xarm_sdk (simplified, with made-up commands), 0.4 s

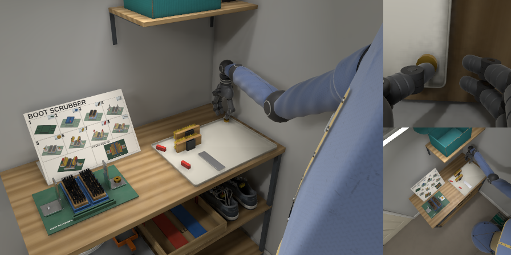R 817 -871 41, 1 -1 -100, 94 -34 1, 34, tips 0 -28 176, 15 29 178, -15 28 178. Base. Camera 83 538 901, 48 -71 -52, -83 -56 1
arm.set_servo_cartesian([816.7, -871.1, 41.3, 179.2, 0.2, 70.0])
arm.set_gripper_position(189)
arm.move_thumb(0.0, -27.8, 176.2)
arm.move_index(15.2, 28.8, 178.4)
arm.move_middle(-15.2, 28.3, 177.9)
base.move(0.0, 0.0, 0.0)

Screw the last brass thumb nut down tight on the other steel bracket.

arm.set_servo_cartesian([799.3, -864.5, 40.3, 179.1, 0.2, 70.0])
arm.set_gripper_position(209)
arm.move_thumb(0.0, -31.7, 177.2)
arm.move_index(15.2, 28.7, 178.5)
arm.move_middle(-15.2, 27.9, 177.8)
base.move(0.2, 0.1, 0.0)
